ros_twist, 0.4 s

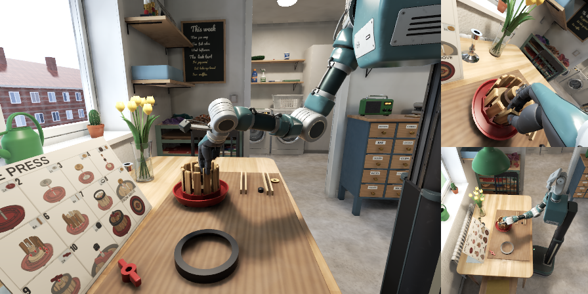R 512 -11 891, 4 -3 -100, 63 -78 4, 4, tips 14 36 124, 24 55 125, 6 56 125, -10 43 56, -22 42 51. Base. Camera 254 612 1136, 31 -92 -24, -95 -31 -1

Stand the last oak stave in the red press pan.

twist: {linear: {x: -0.001, y: -0.001, z: -0.033}, angular: {x: 0.00, y: 0.00, z: 0.00}}
gripper: {position: 0.000}
thumb: {thumb_x: 0.000, thumb_y: 0.000, thumb_z: 0.000}
index: {index_x: 0.000, index_y: 0.000, index_z: 0.000}
middle: {middle_x: 0.000, middle_y: 0.000, middle_z: 0.000}
ring: {ring_x: 0.000, ring_y: 0.000, ring_z: 0.000}
little: {little_x: 0.000, little_y: 0.000, little_z: 0.000}
cmd_vel: {linear: {x: 0.000, y: 0.000}, angular: {z: 0.000}}
